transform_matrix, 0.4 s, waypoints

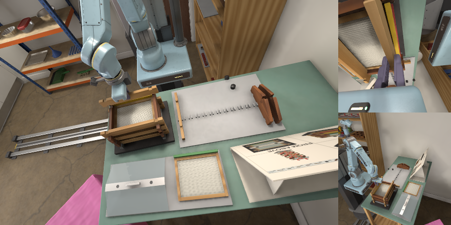R 419 -78 182, 0 0 -100, -100 -7 0, 11. Base. Camera 821 139 650, -51 -11 -86, 11 98 -19
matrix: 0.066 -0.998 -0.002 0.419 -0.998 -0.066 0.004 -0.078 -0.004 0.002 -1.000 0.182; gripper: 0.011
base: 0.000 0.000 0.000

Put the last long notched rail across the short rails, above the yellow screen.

matrix: 0.066 -0.998 0.002 0.420 -0.998 -0.066 0.006 -0.077 -0.006 -0.003 -1.000 0.178; gripper: 0.000
